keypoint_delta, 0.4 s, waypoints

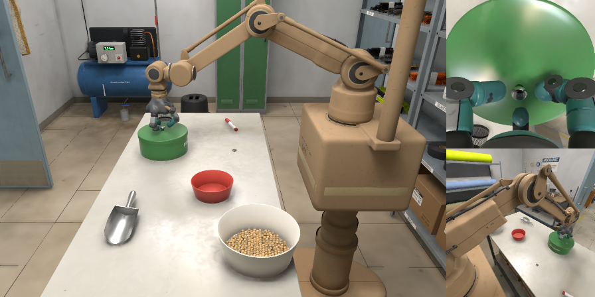R -247 553 1316, 0 100 0, -99 0 -13, 39, tips 0 -30 110, 26 15 110, -26 15 110. Camera 663, 0 45 89, 100 0 0

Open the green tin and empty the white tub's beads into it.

R500514500495501500504501501t500500500i500500500m500500500
